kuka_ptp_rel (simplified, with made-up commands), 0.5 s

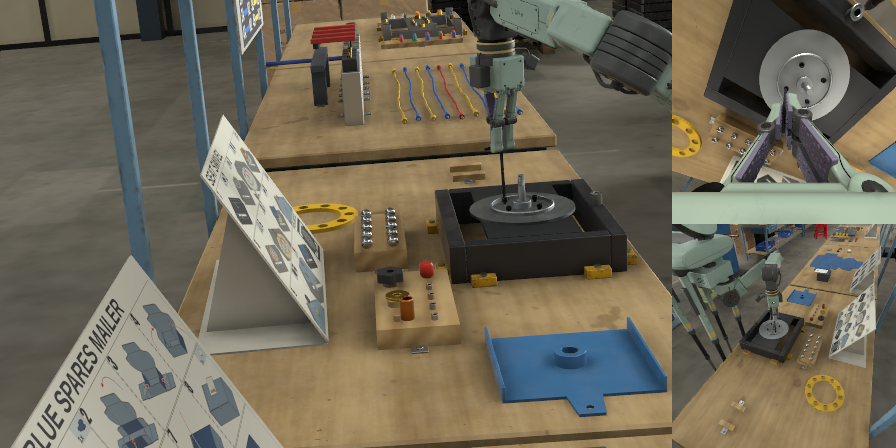R joints -59 113 65 122 58 97 79, 571 -60 183, 0 0 -100, -52 85 0, 4. Torso joints 617. Base. Camera 797 1758 614, 4 -96 -29, -100 -1 -9

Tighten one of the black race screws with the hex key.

PTP_REL {A1 -0.64, A2 -0.36, A3 -0.04, A4 0.30, A5 0.10, A6 0.27, A7 -62.50}
GRIP(0.0)
SET_torso({t1 1.0})
